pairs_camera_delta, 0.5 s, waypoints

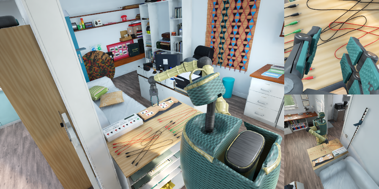R 124 93 1532, 11 99 0, -99 11 7, 44. Base. Camera 1954, -13 -87 -48

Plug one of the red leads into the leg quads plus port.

position x=+31 y=+46 z=+116 rotation rx=-14.3 ry=+24.4 rz=+19.2 | base forward=+0 left=+0 turn_left=+0.0
